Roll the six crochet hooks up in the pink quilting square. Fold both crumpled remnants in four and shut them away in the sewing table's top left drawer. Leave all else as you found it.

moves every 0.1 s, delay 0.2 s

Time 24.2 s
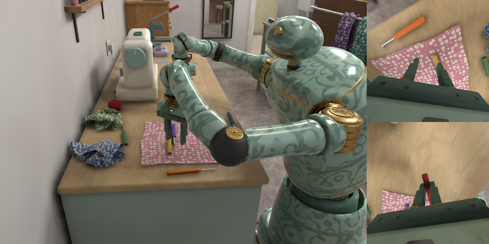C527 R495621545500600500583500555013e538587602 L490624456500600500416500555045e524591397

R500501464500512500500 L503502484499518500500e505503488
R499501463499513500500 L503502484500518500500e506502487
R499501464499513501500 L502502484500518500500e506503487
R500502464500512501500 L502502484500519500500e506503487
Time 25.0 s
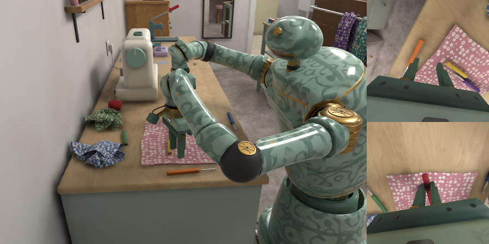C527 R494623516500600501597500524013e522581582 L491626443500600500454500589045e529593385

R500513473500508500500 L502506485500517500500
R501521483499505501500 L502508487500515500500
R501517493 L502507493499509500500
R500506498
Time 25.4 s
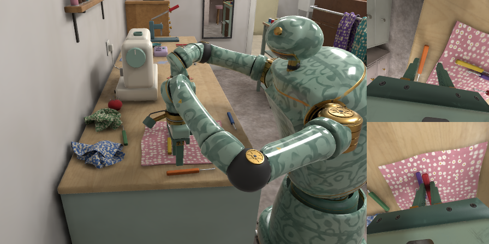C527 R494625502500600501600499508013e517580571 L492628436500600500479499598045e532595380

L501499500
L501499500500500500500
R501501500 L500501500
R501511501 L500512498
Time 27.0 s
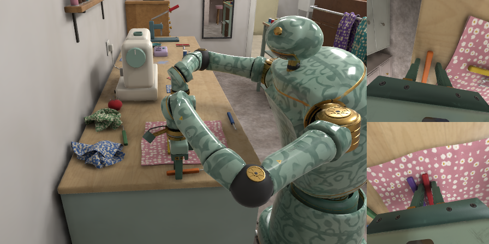C527 R494638501500600500600500506020e516588570 L492639433500600500487500599033e534604378

hold
L501499500500500500494
hold
L500499500500500500494
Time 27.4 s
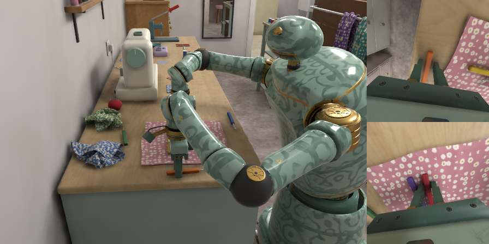C527 R494637501500600500600500506020e516588570 L492638433500600500487500599027e534604378

hold
L501500500500500500495
hold
L501500500500500500496
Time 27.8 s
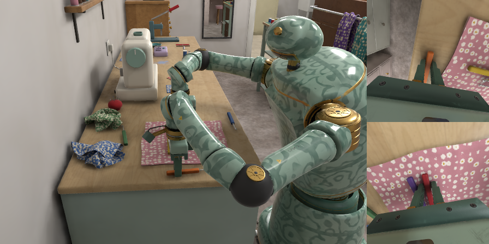C527 R494637501500600500600500506020e516588570 L492638433500600500487500599013e534604378

hold
L500500500500500500496
L500500500500500500504
hold
R500499500 L501498500
R500495500 L501491500
R501491500 L501483501500499500500
R501489500 L501480503500496500500
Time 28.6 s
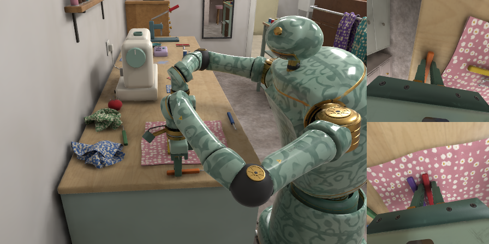C527 R494637501500600500600500506020e516588570 L492638433500600500487500599013e534604378

R501490500 L500483505500493500500
R500490500 L500489507500488500500
R500490500 L500493509500484500500
R500488500 L500494510500482500500
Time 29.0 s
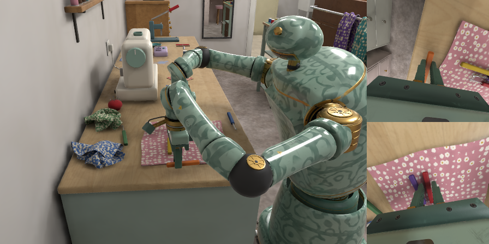C527 R494633501500600500600500506020e516585570 L492631434500600500480500598013e533598379

R499486499 L500495510500483500500
R493483498499499501500 L501496510500483501500
R486483496 L501496511501482501500
R479488494500498502500 L500496511501482500500
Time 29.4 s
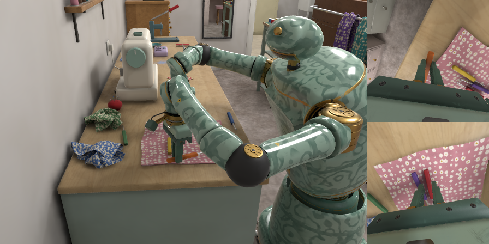C527 R494628501500600500600500506020e516582570 L492629438500600500456501590013e531593381

R475495492500497503500 L500496511500482500500
R473499491499496504500 L500496510500482500500
R472499491499496504500 L500495511500482500500
R472499491500496505500 L500496511500483500500
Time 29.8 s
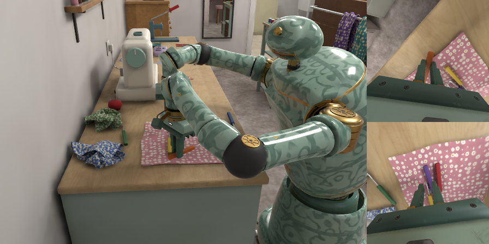C527 R486624498498600500600502509020e515580565 L492628442500600500437500577013e530589384

R472499491500496505500 L500496511500482500500
R473499491499496504500 L501497510500482500500
R472498491499496504500 L501496510500482500500
R472499491499496505500 L501497511500483500500
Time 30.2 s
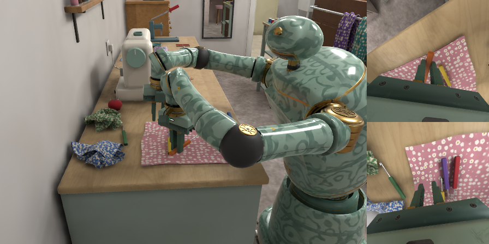C527 R473624494492600499598508515020e513582558 L491626448500600500417500556013e529585387

R473499490499496505500 L501499512500483500500
R473499490499497504500 L501501515500482500500
R473500490500497504500 L501503518501482500500
R473504490500497504500 L502504521501482501500
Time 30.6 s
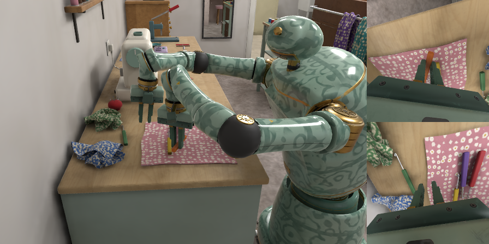C527 R461624490487599497597513521020e512585550 L491626452500600500406500533013e528581390

R475508489 L503506521500483501500
R477511488 L502507521500483500500
R480512488 L502507519500484500500
R488508493 L502504512500489500500
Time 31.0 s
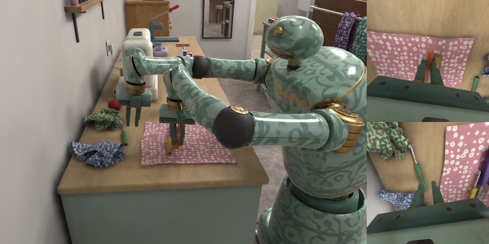C527 R450626485485599496596516524020e511586538 L492628461500600500400500507013e526578396

R496503497 L502500505
hold
hold
hold
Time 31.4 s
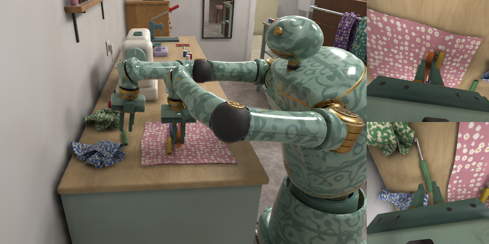C527 R446629483484599496596517524020e513587528 L492630465500600500400500494013e524577401

hold
R501499501
hold
hold
hold
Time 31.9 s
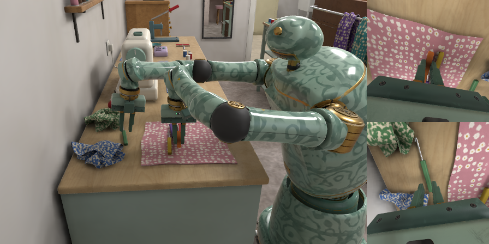C527 R446629483483599496596517524020e513587528 L492630465500600500400500494013e524577401

R499505501500500500514 L500507499
R498510501 L500514499
R498513501 L500514499
R498511501 L501508500
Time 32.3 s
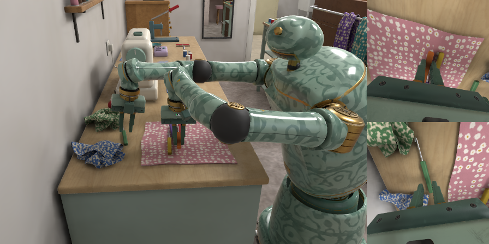C527 R446630483484599496596517524034e512588528 L492632465500600500400500494013e524578401

R499509501 L501504500
R499508500 L501504500
R499507500 L500504500
R499506500 L501504500
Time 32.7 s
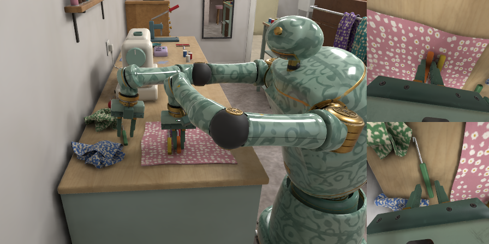C527 R445635484484599496596517524034e512590528 L492635465500600501400500494013e524581400

hold
R500501500
hold
hold
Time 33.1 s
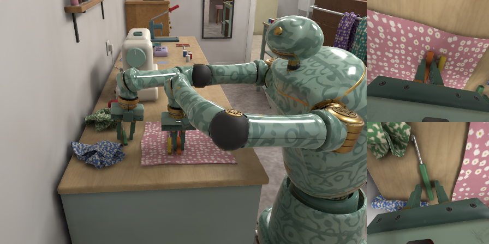C527 R444638483484599496596517524034e512592527 L492636465500600501400500494013e524582400

hold
R501500500500500501494 L500501500499500500510
L500501500499500500506
R501501500
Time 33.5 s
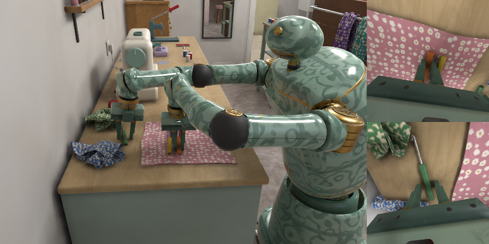C527 R444638483483599496596517524034e512592527 L492636465500600501400500494016e524582400

R500501500500500500494
hold
R500501500500500500494
hold
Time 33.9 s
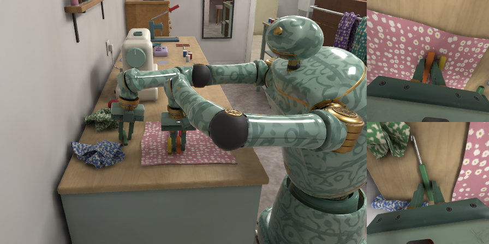C527 R444638483483598496596518524022e512592528 L492637465500600500400500494019e524582400

R501500500500500500494
hold
R500500500500500500496 L501500500
hold
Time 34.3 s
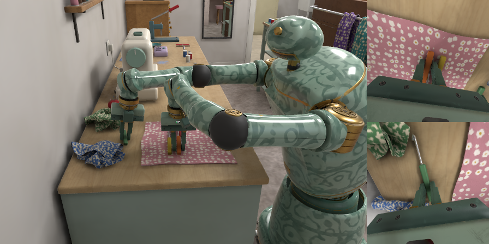C527 R444638483483598496596517524014e512592528 L492637465500600500400500494019e524582400

R500500500500500500496
R501500500500499500504
hold
hold
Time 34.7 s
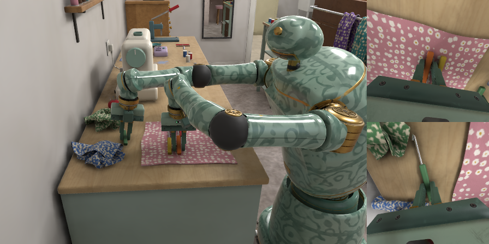C527 R444638483483599496596517524013e512592528 L492637465500600500400500494019e524582400

R501493500 L500492500
R502487500 L500485500
R503482500 L501481500
R506482499500501500500 L501480498
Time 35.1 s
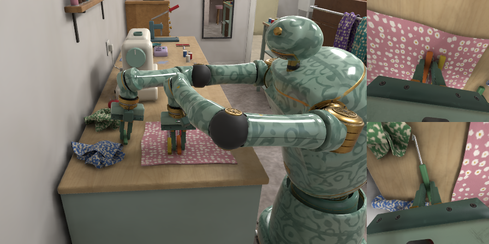C527 R444637483483599496595517524013e512592528 L492635465500600500400500494019e524582400

R517482498500504496500 L497478488
R529482497501508493500 L493475476
R540482496502511490500 L489480463
R545484493502512488500 L487488455
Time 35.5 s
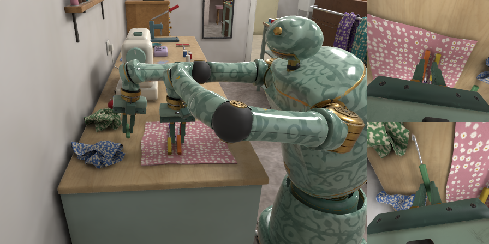C527 R449630483486599497597514521013e512589530 L491627462500600500400500494019e525576399

R546490489501509490500 L485494451
R546496484501505494500 L485494450
R546501480 L486493450
R546504477 L485493449
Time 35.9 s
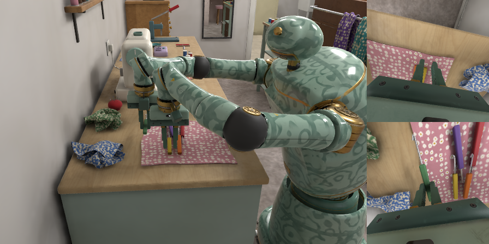C527 R467625479498600500600502507013e512586535 L485622443500600500400500494019e530575389

R545506476 L485494450
R541506478 L486494455
R527503486 L492496472
L497498489
